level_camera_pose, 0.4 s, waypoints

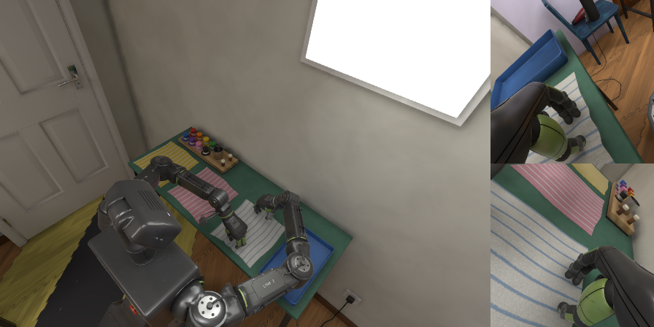R 132 1060 697, 0 100 0, -74 0 67, 34, tips 14 22 124, 24 73 126, 6 70 126, -10 40 66, -21 39 60. L 5 1059 553, 1 100 0, -75 1 66, 25, tips 15 -27 125, 24 -68 126, 6 -65 125, -9 -40 66, -22 -39 59. Base. Camera 1076, 3 72 69, 100 -5 0
R533765424500600500426500567034t500500500i500500500m500500500r500500500l500500500 L501765388501600500425501566025t500500500i500500500m500500500r500500500l500500500 B500500500

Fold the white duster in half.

R533764424500600500426500567070t500481500i500518500m500521500 L501764389501600500425500566075t500524499i499477499m500473500
